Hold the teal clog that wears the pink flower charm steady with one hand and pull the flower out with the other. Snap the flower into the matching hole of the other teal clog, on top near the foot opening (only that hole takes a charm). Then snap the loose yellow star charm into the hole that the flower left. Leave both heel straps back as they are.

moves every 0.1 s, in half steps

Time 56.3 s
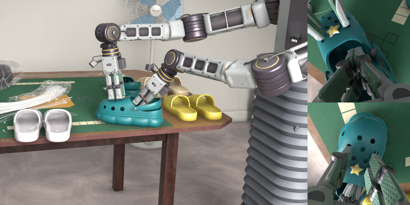C516 R468616694518598497520499598035e543556751 L490624693444579525541500591000e590569603

L494524501500500500500
L498522496498500499500
L502524494498498496500
L502528494
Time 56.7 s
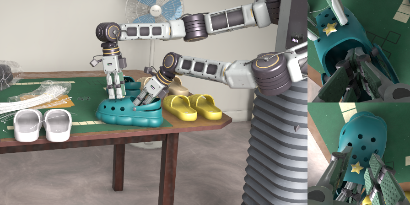C516 R469615694518598497520499598035e543556751 L489626693445579525541500591000e590569606

hold
R498500499
hold
hold
R500500500
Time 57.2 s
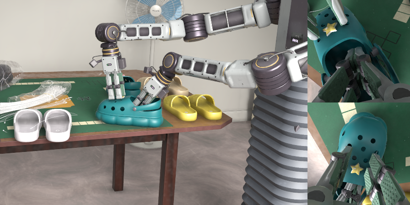C516 R468615694518598497520499598035e543556750 L489626693445580525541500591000e590569606

R497502500
R498502499
hold
hold
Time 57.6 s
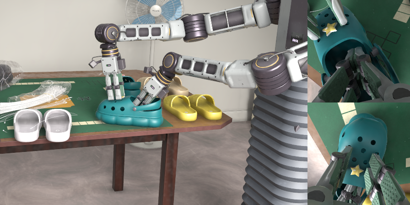C516 R468616694518598497520499598035e543556750 L489626693445580525541500591000e590569606

R502498501500500500464
hold
hold
R501498498
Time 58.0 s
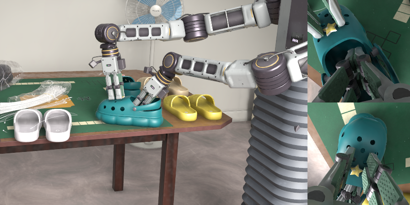C516 R468616694518598497520499598026e543556750 L489626693445580525541500591000e590569606

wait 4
R500500500
hold
hold
R503496500501498508500
R504494498502494517500
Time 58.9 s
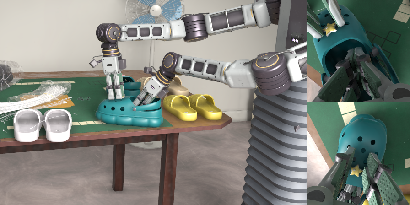C516 R468616694514599497519500598026e543556751 L489626693445580525541500591000e590569606

R506492499502494520500
R507490501502494520500
R504490501502494520500
R504492498503494518500
